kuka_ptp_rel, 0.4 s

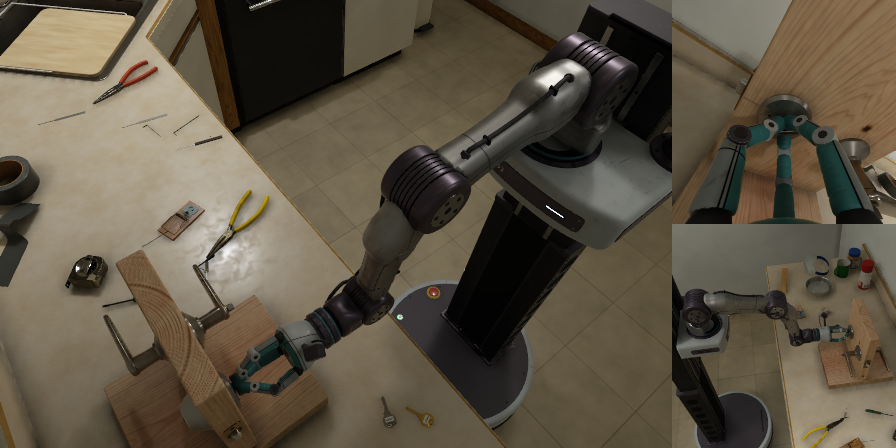R joints 1 91 78 -78 86, 662 -7 175, 100 -1 -1, -1 -100 7, 2, tips 0 -5 121, 4 2 122, -11 6 122. Torso joints 886. Camera 690 249 876, -35 -46 -81, -80 60 1

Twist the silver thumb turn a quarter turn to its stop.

PTP_REL {A1 0.26, A2 0.06, A3 -0.08, A4 -0.23, A5 31.42}
GRIP(8.1)
SET_index({index_x 1.0, index_y 0.0, index_z 0.0})
